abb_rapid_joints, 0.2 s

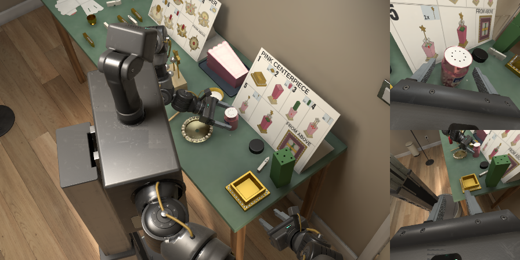R joints 86 53 -123 115 -22 27 -137, 374 -171 271, -26 78 -57, 95 31 0, 45. L joints 28 55 -118 85 61 -5 -115, 406 374 57, 84 -36 -41, -39 -92 0, 88. Torso joints 925. Base. Camera 91 -679 1565, 9 56 -82, 97 -24 -6
T_ROB_R: MoveAbsJ [86.2,53.4,-122.7,114.6,-21.8,27.1,-137.4], vmax, fine, tool0;
T_ROB_R: g_MoveTo 44.7;
T_ROB_L: MoveAbsJ [28.2,55.2,-117.9,84.7,60.9,-5.5,-114.7], vmax, fine, tool0;
T_ROB_L: g_MoveTo 87.6;
Set_torso [925.3];
Set_base [0.0,0.0,0.0];

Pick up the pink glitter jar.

T_ROB_L: MoveAbsJ [28.7,53.2,-116.9,82.1,59.2,-6.0,-113.4], vmax, fine, tool0;
Set_base [0.0,0.1,0.0];
